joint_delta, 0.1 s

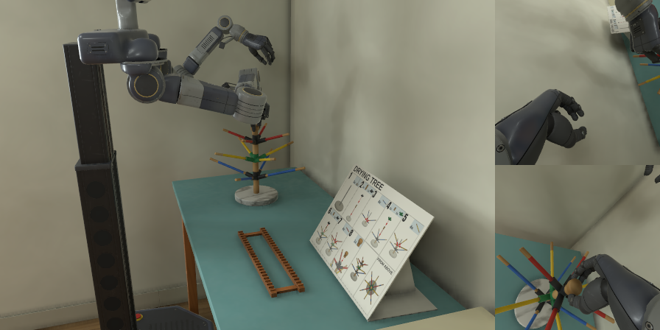R joints -3 75 -78 75 65 -61 13, 464 189 304, 0 -1 -100, 43 90 -1, 25, tips 14 27 125, 25 67 125, 6 67 125, -9 40 58, -21 40 53. L joints 66 78 -39 80 86 -81 -61, 565 410 534, 56 16 -82, -53 82 -20, 18, tips 15 -30 124, 24 -64 126, 6 -64 125, -10 -40 66, -21 -39 60. Torso joints 689. Base. Camera 158 -1484 718, 15 94 -32, 99 -17 -3

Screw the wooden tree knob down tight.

R466506482535343418815485t502515496i498492498m500495498r500501499l500500499 L500500500500500500500501t500500500i500499500m500500500r500500500l500500500 B500500500
